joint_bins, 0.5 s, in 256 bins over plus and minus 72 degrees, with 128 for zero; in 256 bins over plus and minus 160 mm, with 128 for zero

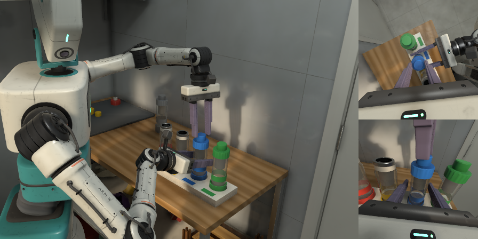R joints 39 25 -73 115 -14 -55 -117, 523 57 947, 82 48 -30, 51 -86 1, 68. L joints 100 21 -85 81 -80 92 -12, 512 51 1055, 4 -14 -99, -96 -28 0, 42. Torso joints 380. Camera 187 -981 1547, 21 90 -38, 98 -22 4

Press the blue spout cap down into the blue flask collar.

128 128 128 128 128 128 128 136 132 117 124 116 128 139 127 83 128
